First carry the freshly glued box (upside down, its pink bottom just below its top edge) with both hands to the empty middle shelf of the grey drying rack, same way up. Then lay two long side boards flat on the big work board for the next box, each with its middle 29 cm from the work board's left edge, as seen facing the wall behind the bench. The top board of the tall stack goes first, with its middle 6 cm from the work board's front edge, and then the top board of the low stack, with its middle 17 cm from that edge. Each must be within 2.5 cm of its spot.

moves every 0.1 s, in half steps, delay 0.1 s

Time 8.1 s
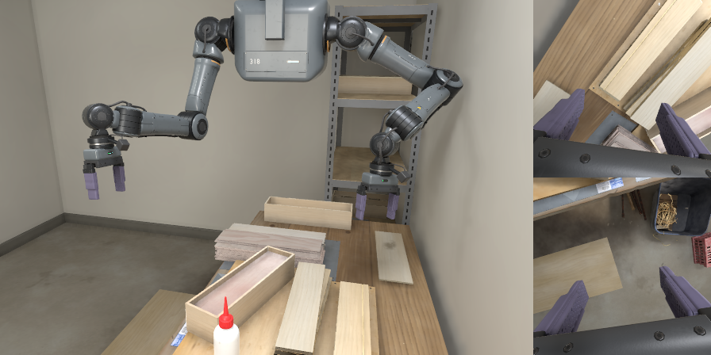C516 R389588500506599489468491406094e435550579 L582606506494599489404491473094e641514559

hold
E492500
E473499
E445498
E414497
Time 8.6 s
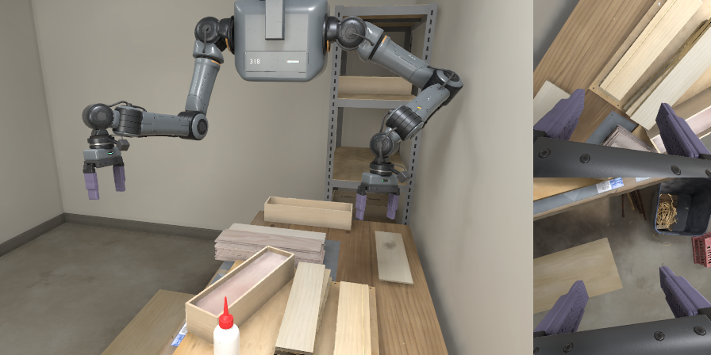C516 R389588500506599489468491406094e435550579 L582606506494599489404491473094e641514559

E385496
E363496
E349495
E344495
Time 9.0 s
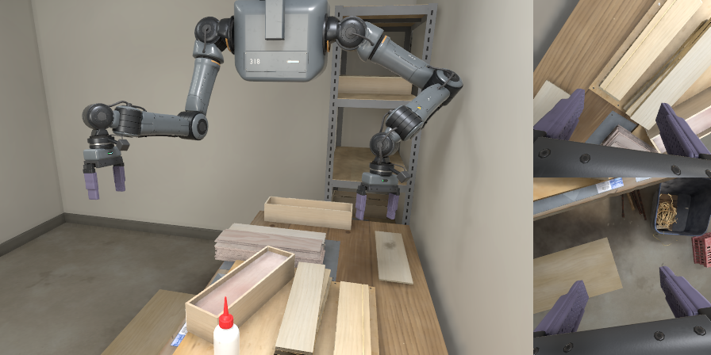C516 R389588500506599489468491406094e435550579 L582606507494599489404491473094e641514559

E347495
E359496
E380496
E408497
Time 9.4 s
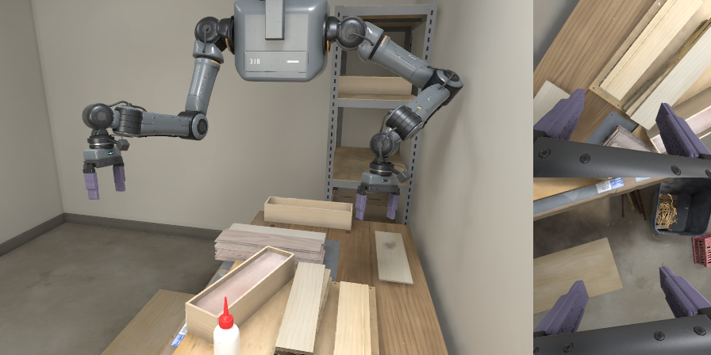C516 R389588500506599489468491406094e435550579 L582606507494599489404491473094e641514559

E441498
hold
hold
hold
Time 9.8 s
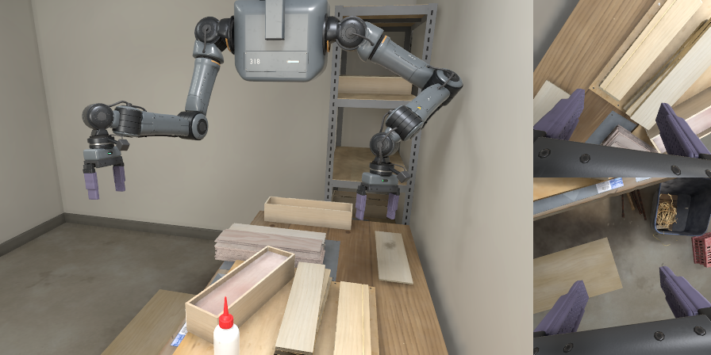C516 R389588500506599489468491406094e435550579 L582606507494599489404491473094e641514559

hold
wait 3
B500498502
B499494508
B498487516
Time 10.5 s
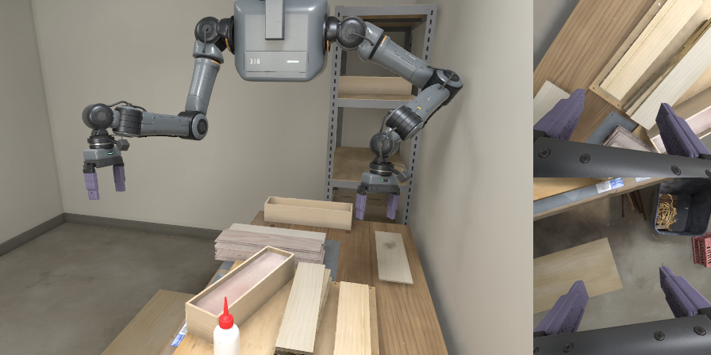C516 R389588499506599489469491405094e434550579 L582606507494599489404491473094e641514559

B497481524
B497475532
B496469539
B496463546
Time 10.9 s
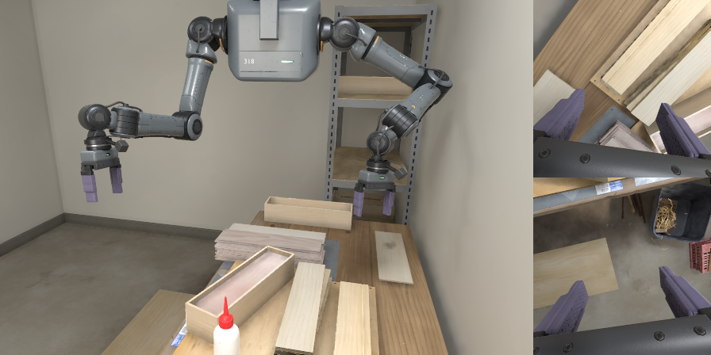C516 R390588492507599489477491403094e427550575 L581606516495599489407491465094e634514576

B495458552
B495453558
B495449563
B495446568
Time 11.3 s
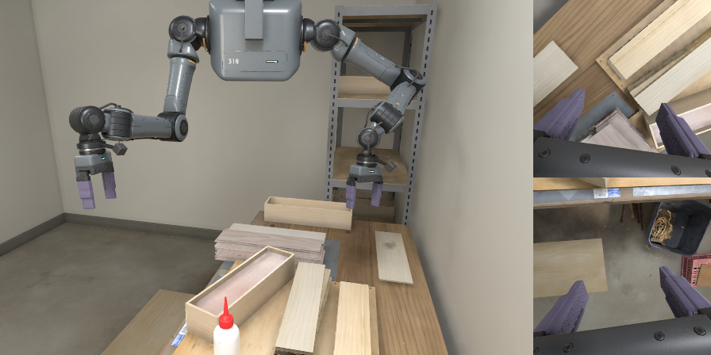C516 R392588479509599491493491401094e414550566 L577606535497599488414491450094e618514604

B495442572
B495439576
B495437578
B495436580
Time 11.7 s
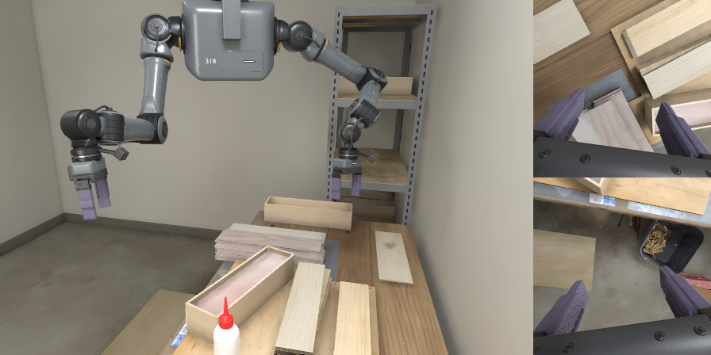C516 R399588462510599493516491402094e400550551 L566606558500599487428491432094e590514636

B495436581
B495435581
B494436580
B494436579
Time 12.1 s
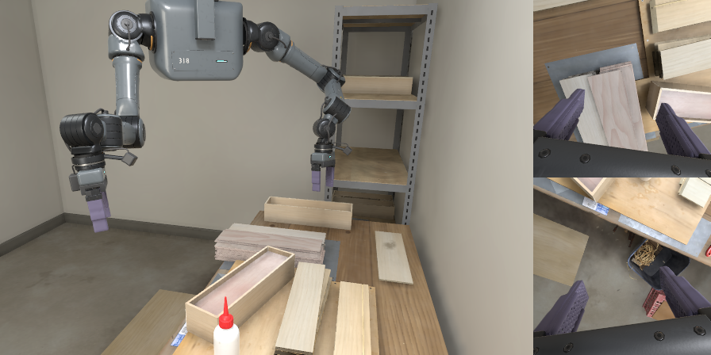C516 R410588446512599496540491409094e389550532 L548606580503599488447491416094e552514662

B495438577
B495441574
B495444571
B495447567
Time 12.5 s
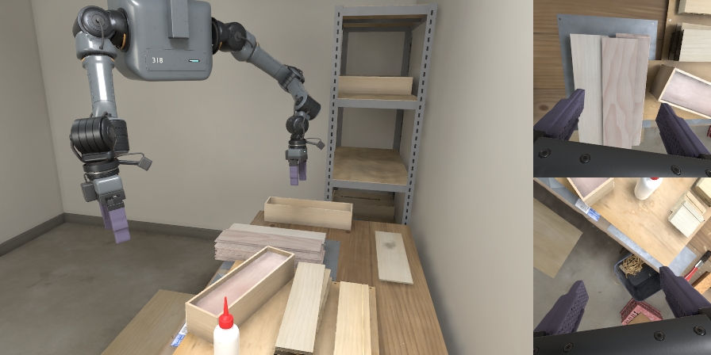C516 R424588433512599499560491421094e384550513 L527606597506599489468491406094e513514676

B495451562
B495455556
B496460550
B496465543
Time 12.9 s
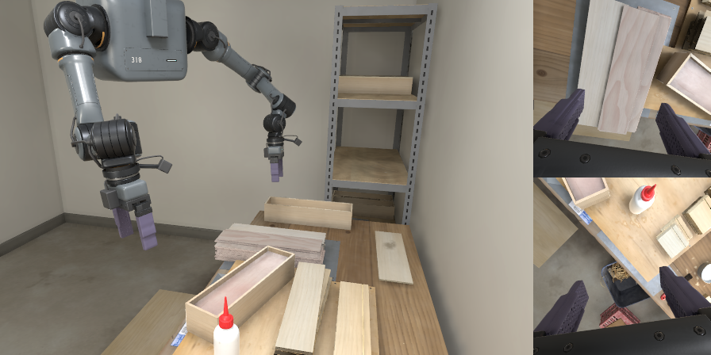C516 R438588426512599501574491433094e383550498 L508606606508599490486491401094e481514681

B496471536
B497477529
B498483521
B499489513
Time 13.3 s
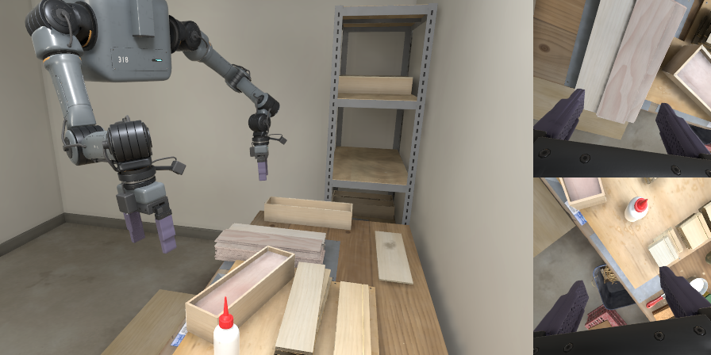C516 R445588423512599502581491441094e384550490 L497606609509599491497491400094e464514681

B499496506
hold
hold
hold
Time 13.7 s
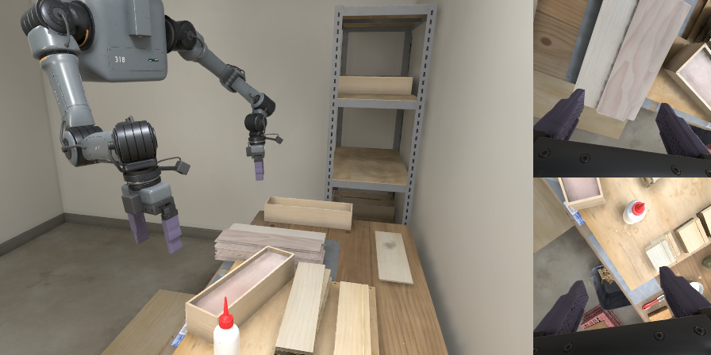C516 R447588423512599503582491443094e384550489 L495606610509599491498491400094e462514681

hold
hold
R510494494491484500460 L502502495501502497460
R522486490480464502460 L502502487499504494460
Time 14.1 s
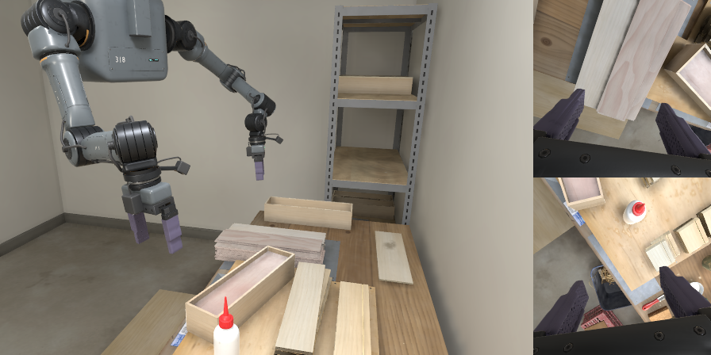C516 R447588423512599502582491444094e384550489 L495606610509599491498491400094e462514681

R536476486468442504460 L503504477496506489460
R547472489458424508500 L505506472497508486500
R552472494456416511460 L505508468497510483500
R550474499455414514460 L506506467497510483460
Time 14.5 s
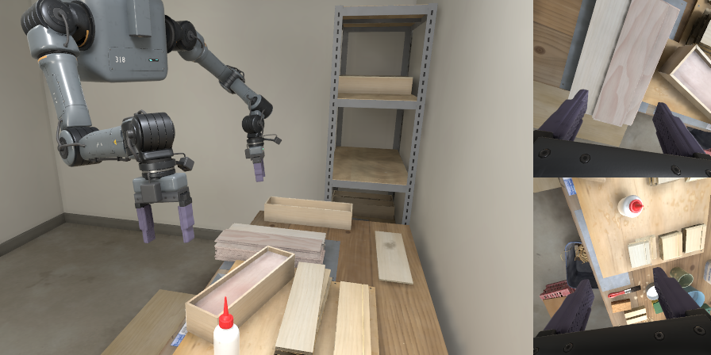C516 R456582420511598481599487493064e380550485 L496607604517598489492490401071e460517681

R548480507455414518470 L505506468497510483463
R546486516457414522500 L505506468496510481500
R542490522457416525500 L505506468496510484500
R539494528457418526500 L506506469496510484500
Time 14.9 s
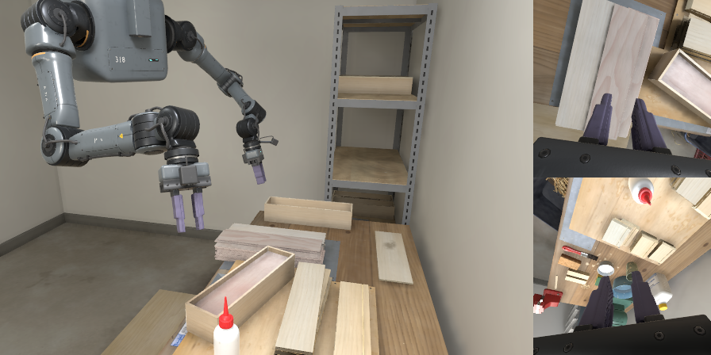C516 R465578422516590460586507550027e375549479 L497609598528595485484490402027e459519680

R536500535458418531500 L506506469497510483500
R530506541457418534500 L505506468497510483500
R526512545456420536500 L505504465495510482500
R520518548457422538500 L505504468495510482500
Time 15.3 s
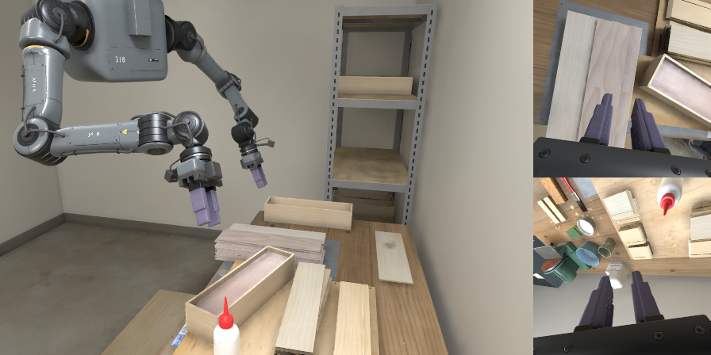C516 R473578430526579445535545582027e369542465 L498610591537591481475490404027e457521679

R512524553456422541500 L506506469497510483500
R504528555456424541500 L505506468497510483500
R495534556456426541500e518438451 L503504469496510484500
R489540557456428541500e520452466 L504504470496510484500
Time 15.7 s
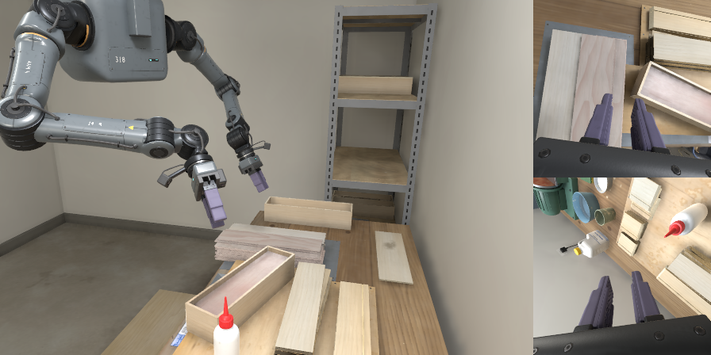C516 R476584443540568438463574557027e371524447 L499612583548584474465491407027e456526676

R479546560456430541500e524460477 L505504472497510483500
R472548560456432541500e530464483 L503504469497510483500
R461550561455430542500e534472490 L505504468497510483500
R453554563455430542500e539476496 L505504468496508484500
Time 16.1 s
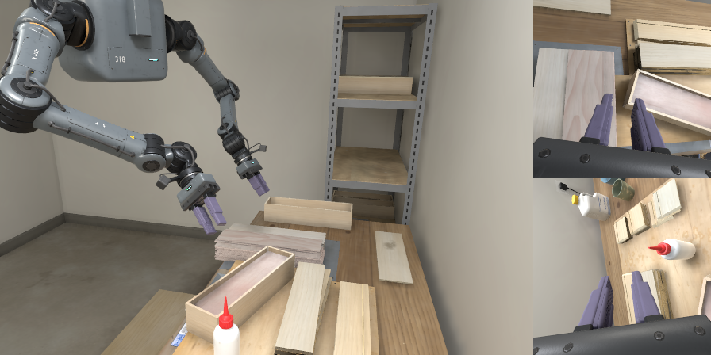C516 R471594456552562442424565501027e377517443 L500613576556577468457494410027e455530672

R441558561453430543500e547476501 L503504469496508484500
R434558558453430543500e558478509 L505504468497510483500
R425556554455434539500e548494516 L505506468497510483500
R422552549458438535500e531514522 L501506469497510486500
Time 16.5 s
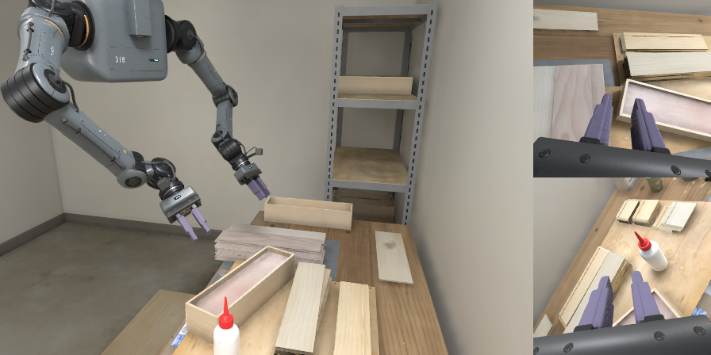C516 R458606469562561451425529441027e389513445 L501613569562569462450498413027e454535666

R434540537467452528500e513520518 L500504479497508490500
R457526525479468519500e502518512 L504500486498504492500
R479512512489484509500e499510507 L502500492
hold
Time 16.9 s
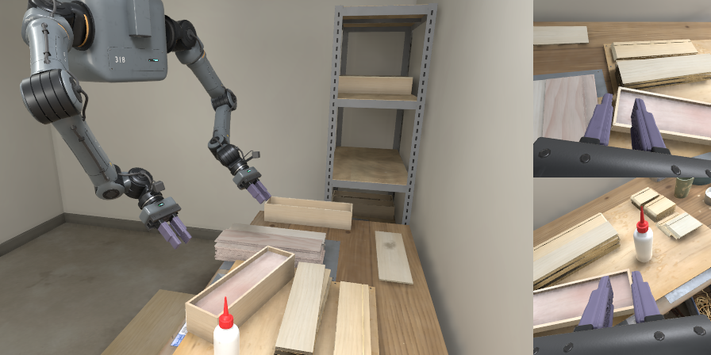C516 R445614476565563458445501416027e390516448 L501614564565563458446500416027e454538664

R498502501
R500502500500500500500
hold
R500506500e499506498 L500504500e498508501
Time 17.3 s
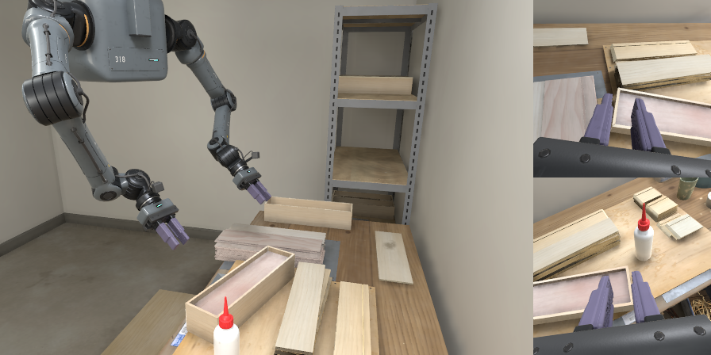C516 R445614477566563458446500416027e390516448 L501614564565563458446500416027e454538663

R500518500e499518498 L500518500e498520501
R500532500e499532498 L500532500e500534500
R500544500e498542501 L500544500e499542498
R500552500e498548504 L500552500e497546495
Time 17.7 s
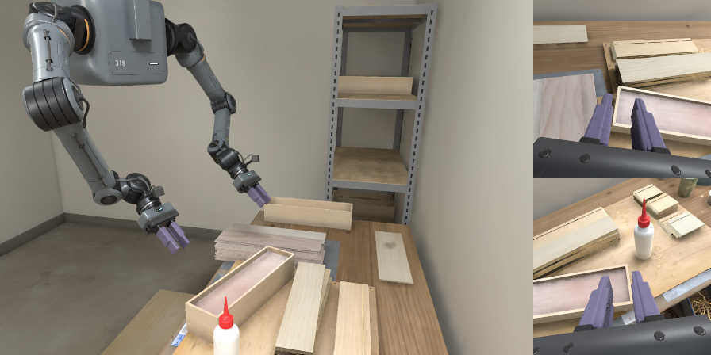C516 R445618477566563458446500416027e390520448 L501618564565563458446500416027e453542664

R500546500e499544503 L500548500e498542497
R499540498e500538500 L500540500e500540500
R500536500e501538497 L500536500e501538502
R500540500e499540498 L500540500e501540502
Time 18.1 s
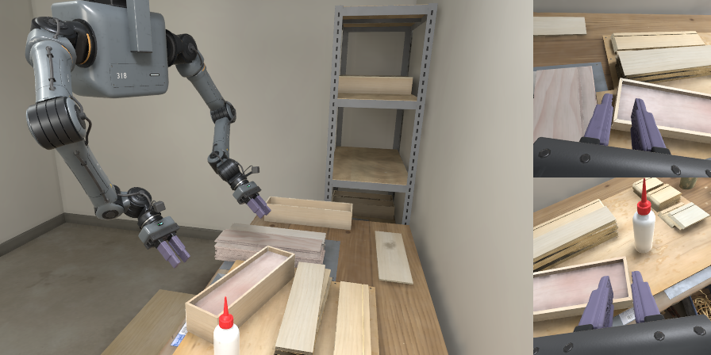C516 R445629476566563458446500416027e390530449 L501629564565563458446500416027e453551663

R500540500e500540500 L501540502e500540500
R502540499e500540500 L500540500e500540500
R500540500e500538500 L500540500e500540500
R500536500e501536497 L500536500e501538502
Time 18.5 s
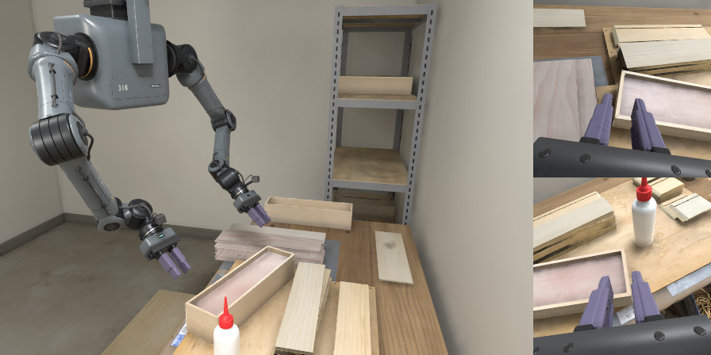C516 R445639476566563458446500416027e390542449 L501639564565563458446500416027e453563663

R500524500e502528495 L500524500e503532505
Le502518503
hold
hold
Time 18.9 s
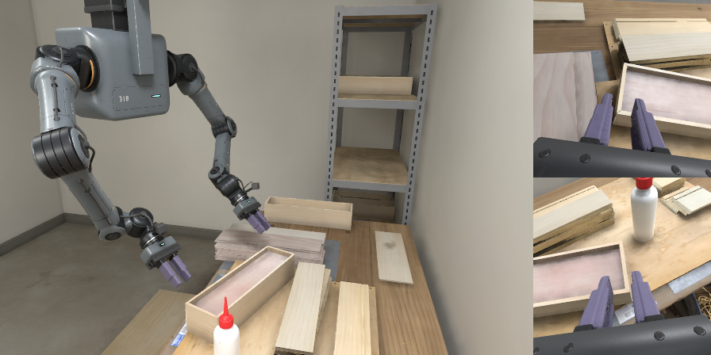C516 R445643476566563458446500416027e390545448 L501643564565563458446500416027e453567664

hold
hold
R507508496 L507508496
R516518491e478514498 L515518489
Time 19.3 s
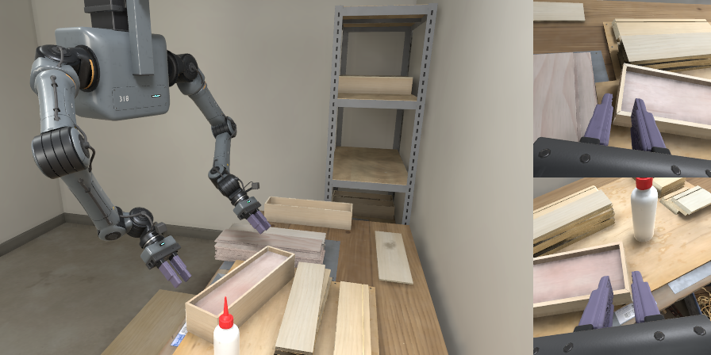C516 R446644476566563458446500416027e390545448 L502644564565563458446500416027e453567663

R529532481e462526501 L529530479
R536542475e456534507 L538544474
R541546470e459538512 L543546471
R541546470e477532516 L542544472
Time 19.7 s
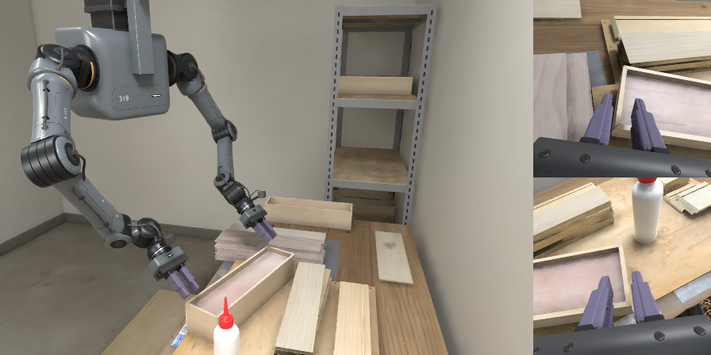C516 R453652471565563458446500416027e381553450 L510652558565563458446500416027e454571655

R535536476e496520514 L536536478500502500500
R527526482 L527526482
R517518490 L517516490500500500500
R509510495 L509510495
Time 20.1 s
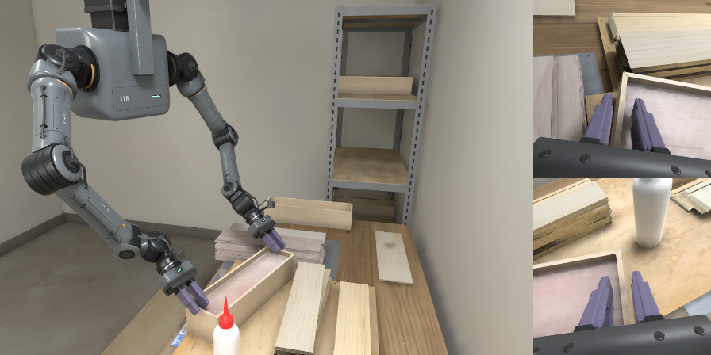C516 R459659467566563458446500416027e381556453 L516658554565563458446500416027e456574648

R503504498499500503500
hold
R500500500500500500500 L500500500
hold
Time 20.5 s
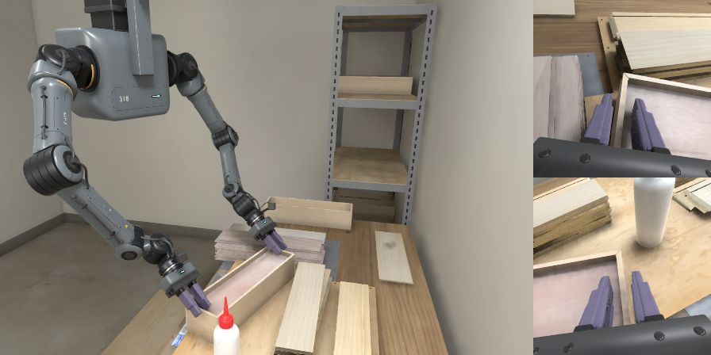C516 R460659467565563458446500416027e382557453 L516659554565563458446500416027e456574647

hold
R500500500500500500473 L500500500500500500473
hold
hold
hold
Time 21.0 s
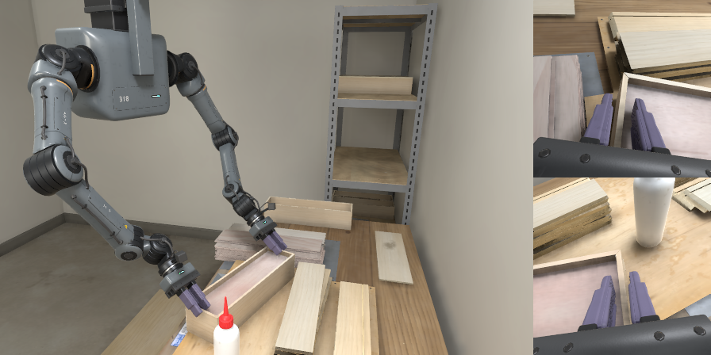C516 R460659467565563458446500416007e382557453 L516659554565563458446500416027e456574647

hold
hold
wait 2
R500498500 L500498500
R500490500 L500490500
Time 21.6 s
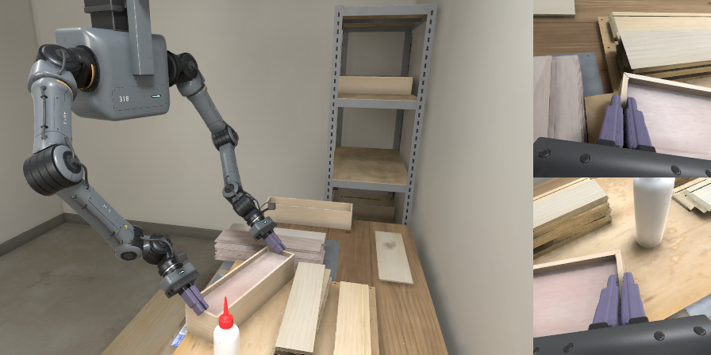C516 R460659467565563458446500416007e382557453 L516659554565563458446500416007e456574647

R502478499 L500480500
R502462499 L502462499
R503444501 L500444500
R502428503 L501428502
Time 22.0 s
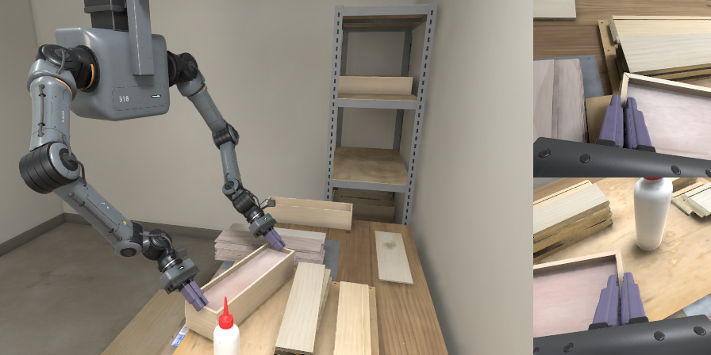C516 R460653467565563458446500416007e380552448 L516653554565563458446500416007e457572651

R503420505 L499418507499500498500
R503416514500498500500 L496416518
R504416523500496500500 L495416528499498498500
R505418534 L494418538499498498500
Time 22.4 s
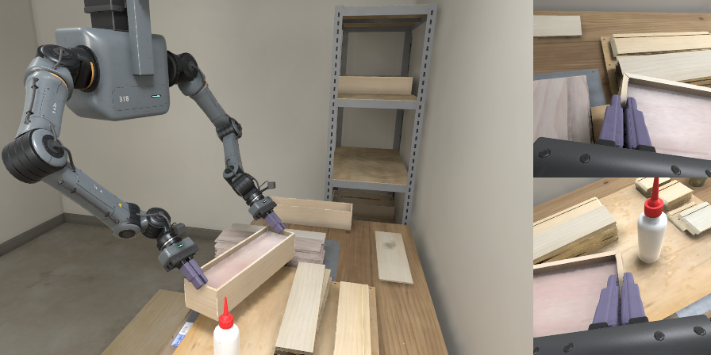C516 R460635469565563458447499415007e378543442 L515635557566563459447500415007e460564661

R506420538500496500500 L492420543499496498500
R506428535502496499500 L492428543
R506440531502496499500 L495440535499498498500
R503458521 L495458524
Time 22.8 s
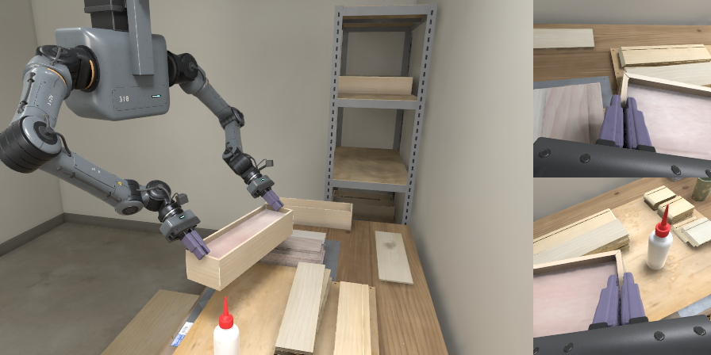C516 R461618477567563461449500414007e378538439 L514618566567563461449500414007e462554672

R502474515 L499474514499500498500
L498488505
R501496502
hold
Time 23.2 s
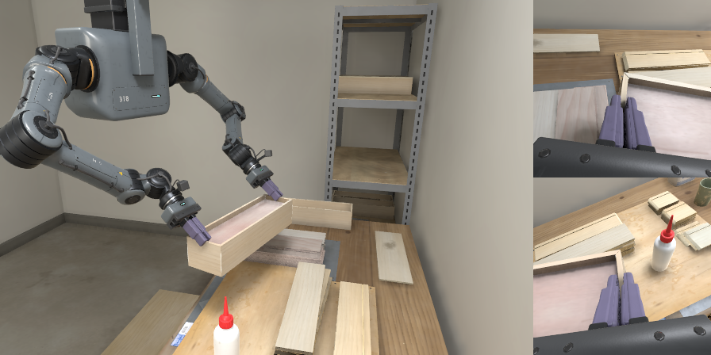C516 R461614479567563461450500413007e379536439 L513613569567563461450500413007e462551675

hold
R501500502
B499504500
B497511501
